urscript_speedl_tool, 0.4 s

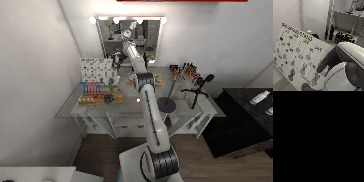R -235 473 853, -47 87 -17, -35 -1 94, 31, tips 21 30 176, 21 103 178, 9 62 106, -14 57 94, -30 55 84. Base. Camera 712, 0 69 72, 100 0 0

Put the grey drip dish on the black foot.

speedl(in_tool([0.000, -0.001, -0.001, 0.00, 0.00, 0.00]), a=5)
rq_move(196)
set_thumb([0.000, 0.000, 0.000])
set_index([0.000, 0.000, 0.000])
set_middle([0.000, 0.000, 0.000])
set_ring([0.000, 0.000, 0.000])
set_little([0.000, 0.000, 0.000])
set_base([0.012, 0.008, -0.056])
